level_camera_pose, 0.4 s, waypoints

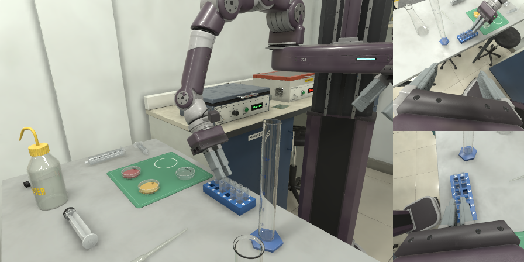R 54 321 587, 37 79 -49, -80 0 -61, 12. L 368 144 517, -66 75 -4, 4 8 100, 94. Camera 379, -2 32 95, 100 5 0
R513580397537579451420500439012 L592536379434575496504508600094

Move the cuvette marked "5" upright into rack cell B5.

R514577397537579451420500439009
